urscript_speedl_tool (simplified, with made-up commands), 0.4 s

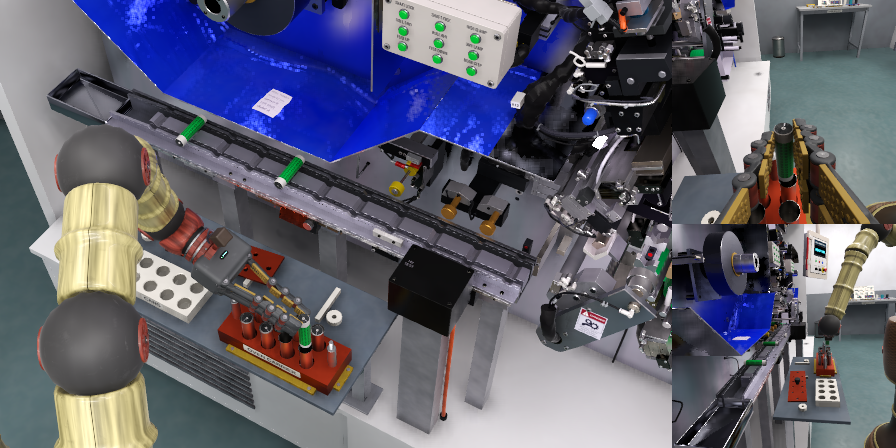R -96 1261 832, 80 36 -49, -53 1 -85, 19. Base. Camera 1428, -2 78 63, 100 2 0

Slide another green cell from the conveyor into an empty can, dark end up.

speedl(in_tool([-0.006, 0.003, 0.004, 0.02, 0.03, -0.04]), a=5)
rq_move(254)
set_base([0.000, 0.000, 0.000])
